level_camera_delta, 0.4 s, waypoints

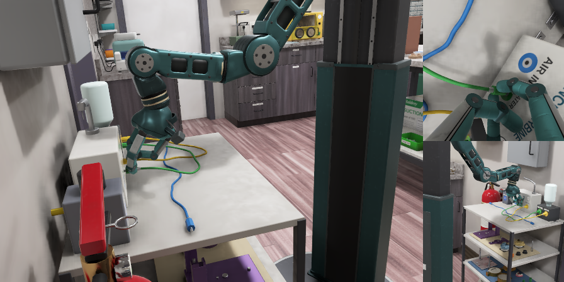R -196 304 722, -46 88 -10, -86 -47 -20, 22, tips 0 29 104, 13 7 148, -12 7 148. Base. Camera 350, -2 33 94, 100 7 0

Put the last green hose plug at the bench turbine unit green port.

R495499499500500501502t500500502i504502498m495503499 B500500500
